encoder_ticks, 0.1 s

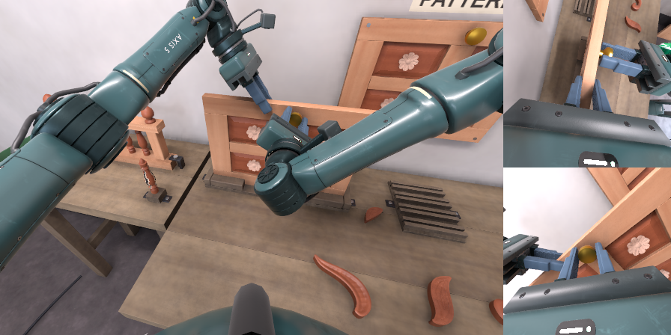R joints 110 14 -125 118 -164 107 157, 533 -93 262, 97 -24 1, -21 -84 -51, 31. L joints 87 2 -50 43 -90 99 -60, 574 -34 274, -14 -56 -82, -97 23 1, 20. Torso joints 344. Base. Head 0 42. Camera 113 0 499, 74 0 -67, 0 -100 0
3297,2210,623,3396,185,3270,3836,31,3035,2066,1479,2542,1022,3169,1362,20,344,0,0,2048,2048,2526

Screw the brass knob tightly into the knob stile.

3298,2209,621,3396,185,3270,3832,46,3034,2066,1480,2540,1022,3171,1359,0,344,0,0,2048,2048,2524
